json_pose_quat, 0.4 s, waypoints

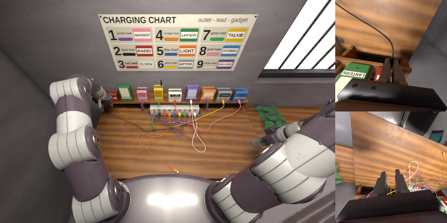R 296 -419 1028, 23 21 -95, -48 87 7, 25. L 589 364 959, 31 0 -95, 1 100 0, 11. Base. Head 0 52. Camera 17 -1 1622, 61 0 -79, 0 -100 0
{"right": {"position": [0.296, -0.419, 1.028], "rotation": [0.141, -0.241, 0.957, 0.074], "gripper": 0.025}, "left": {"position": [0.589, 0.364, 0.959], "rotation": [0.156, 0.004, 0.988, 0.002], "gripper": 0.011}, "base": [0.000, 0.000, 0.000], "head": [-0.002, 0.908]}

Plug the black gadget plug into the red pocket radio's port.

{"right": {"position": [0.297, -0.419, 1.028]}, "left": {"position": [0.607, 0.370, 0.957], "rotation": [0.154, -0.001, 0.988, 0.000], "gripper": 0.000}}
